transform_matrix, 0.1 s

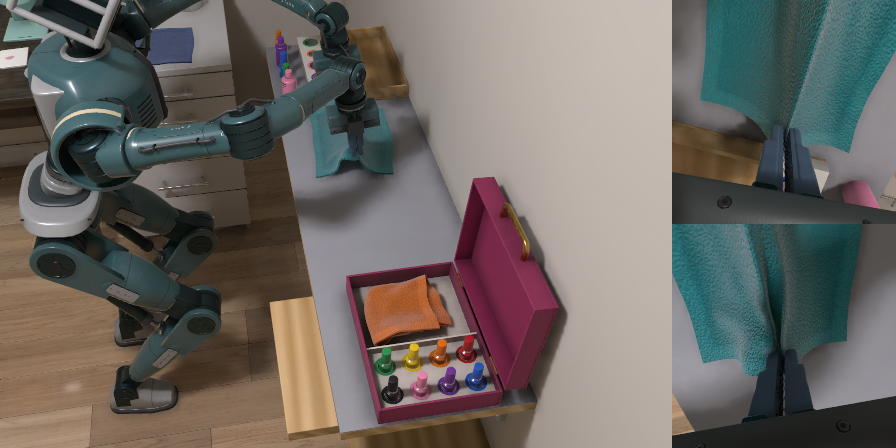R 580 -115 868, 10 0 -99, 99 0 10, 4. L 583 111 869, 10 0 -100, -100 -1 -10, 4. Base. Camera 323 -1381 1910, 12 70 -70, 99 -17 -1
right matrix: -0.003 0.995 0.105 0.580 1.000 0.003 -0.001 -0.115 -0.001 0.105 -0.995 0.868; gripper: 0.004
left matrix: 0.007 -0.995 0.096 0.583 -1.000 -0.008 -0.002 0.111 0.002 -0.096 -0.995 0.869; gripper: 0.004
base: 0.000 0.000 0.000

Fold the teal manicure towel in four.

right matrix: -0.003 0.984 0.176 0.581 1.000 0.002 0.005 -0.115 0.005 0.176 -0.984 0.887; gripper: 0.000
left matrix: 0.007 -0.986 0.167 0.584 -1.000 -0.007 0.004 0.111 -0.003 -0.167 -0.986 0.887; gripper: 0.000
